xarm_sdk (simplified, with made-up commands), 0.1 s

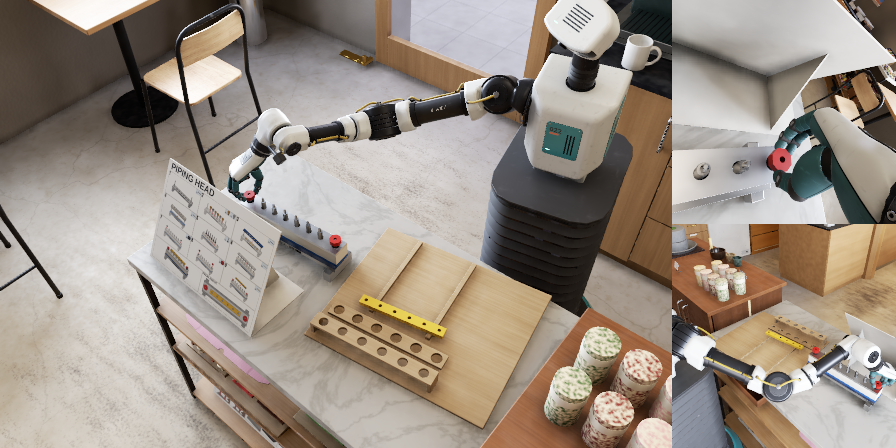R 465 -728 925, 0 0 -100, 76 -65 0, 21, tips 10 29 123, 23 65 124, 6 65 124, -10 41 57, -22 41 52. Base. Camera 1431 194 2160, -57 -38 -73, -50 86 -6
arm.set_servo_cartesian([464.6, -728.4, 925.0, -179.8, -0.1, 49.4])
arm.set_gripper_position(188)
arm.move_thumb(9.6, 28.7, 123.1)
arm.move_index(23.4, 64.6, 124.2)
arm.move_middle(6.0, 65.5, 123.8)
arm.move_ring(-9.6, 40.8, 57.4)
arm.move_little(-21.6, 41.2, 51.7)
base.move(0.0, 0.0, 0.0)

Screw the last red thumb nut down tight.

arm.set_servo_cartesian([465.0, -729.1, 926.0, -179.7, -0.1, 26.4])
arm.set_gripper_position(58)
arm.move_thumb(22.6, 61.7, 109.1)
arm.move_index(21.1, 50.1, 119.2)
arm.move_middle(6.0, 52.5, 119.0)
arm.move_ring(-10.6, 41.8, 56.4)
arm.move_little(-21.4, 41.7, 50.5)
base.move(-0.2, 0.1, 0.0)
